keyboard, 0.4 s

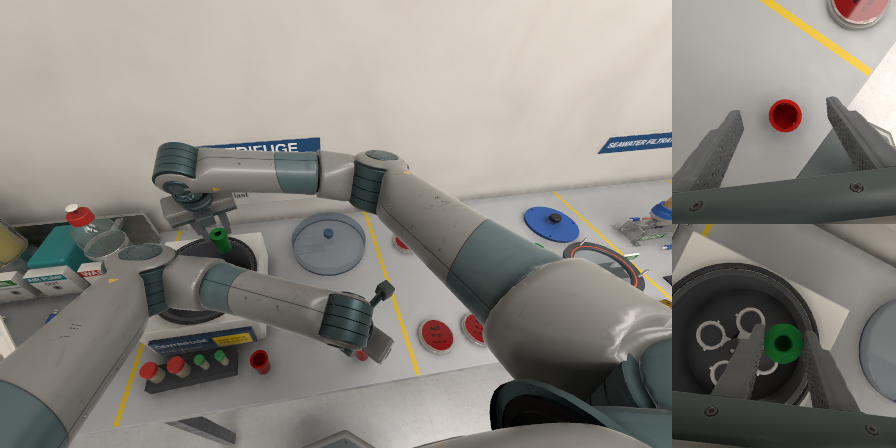R -298 507 459, -15 94 31, 89 0 45, 41. L 70 636 246, 21 94 27, 79 0 -61, 91. Base. Head -18 46. Camera 747, 0 72 69, 100 0 0

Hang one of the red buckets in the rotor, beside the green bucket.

R> a32 f45 s2 q3 x10
